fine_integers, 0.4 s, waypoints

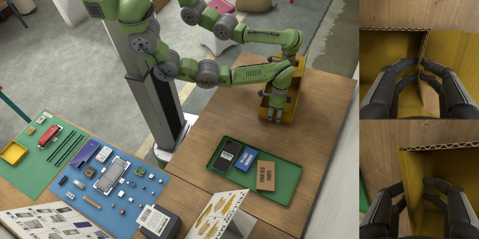R 585 -104 20, 1 -24 -97, 2 97 -24, 9, tips 18 -10 144, 18 14 141, -18 15 141, -18 -9 144. L 584 119 43, 1 0 -100, 0 100 0, 0, tips 18 5 146, 18 -10 146, -18 -7 143, -18 8 143. Base. Camera 636 -896 1128, -35 48 -80, 91 37 -17
58471,-10386,2028,244,31061,-3724,851,1841,-1012,14385,1842,1439,14086,-1842,1531,14145,-1842,-926,14397,58394,11885,4347,-25,31338,20,0,1826,488,14637,1842,-971,14595,-1842,-693,14253,-1842,769,14264,0,0,0

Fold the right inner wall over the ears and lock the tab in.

58376,-10335,2097,256,31043,-3745,4895,1841,-3144,14591,1842,3686,14635,-1842,3729,14584,-1842,-3143,14524,58249,11811,4450,-24,31326,4,30,1813,-401,14217,1842,-89,14247,-1842,225,13820,-1842,-201,13815,-10,15,2
